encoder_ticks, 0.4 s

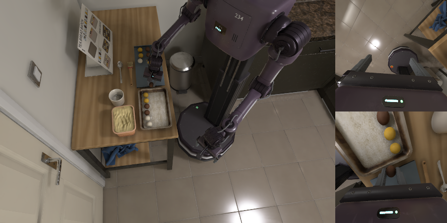R joints -27 24 1 103 -33 -62 6, 318 -315 863, 14 -9 -99, 58 -80 16, 27. L joints -5 -1 6 97 -18 -92 11, 423 240 926, 0 0 -100, 0 -100 0, 110. Torso joints 945. Base. Camera 824 370 2014, -34 -35 -87, -73 68 1
1737,2320,2065,3216,1670,1341,2121,27,1993,2038,2120,3146,1847,1004,2178,110,945,0,0,2048

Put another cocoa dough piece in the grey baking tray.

1882,2219,1961,3151,1757,1201,2193,25,1992,2038,2120,3147,1847,1004,2178,110,945,0,0,2048
